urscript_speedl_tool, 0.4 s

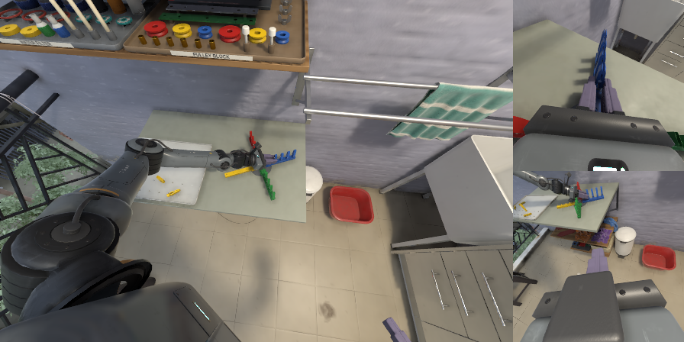R 348 577 -154, -27 43 86, 95 0 30, 0. L 88 764 458, 86 44 26, 29 1 -96, 15. Base. Camera 806, 0 89 45, 100 0 0

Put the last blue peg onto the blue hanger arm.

speedl(in_tool([0.000, 0.000, 0.000, 0.00, 0.00, 0.00]), a=5) # right
rq_move(255) # right
speedl(in_tool([-0.024, 0.000, 0.009, 0.00, 0.00, 0.00]), a=5) # left
rq_move(255) # left
set_base([0.000, 0.000, 0.000])
